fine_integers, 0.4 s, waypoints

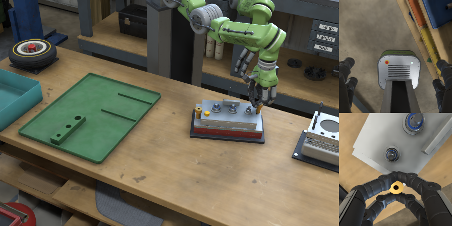R 632 -149 93, 0 0 -100, -100 5 0, 0, tips 20 -1 144, 18 6 146, -18 5 145, -18 -5 145. L 386 46 54, 0 0 -100, 0 -100 0, 126, tips 18 74 147, 18 -74 147, -18 -74 147, -18 74 147. Base. Camera 1515 -1117 984, -67 44 -60, 54 84 2
63226,-14892,9344,-21632,22774,-35,0,1952,-125,14392,1842,644,14642,-1842,453,14473,-1842,-458,14474,38580,4569,5364,-31409,-5,24,12610,1842,7400,14658,1842,-7407,14654,-1842,-7407,14654,-1842,7407,14654,0,0,0

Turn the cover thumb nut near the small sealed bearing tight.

63502,-14832,9344,-8132,30323,17,0,1835,2434,12546,1842,-3442,11336,-1842,-3388,11424,-1842,3385,11425,38588,4597,5363,-31418,-5,8,12610,1842,7400,14657,1842,-7409,14653,-1842,-7408,14653,-1842,7408,14654,38,-20,2
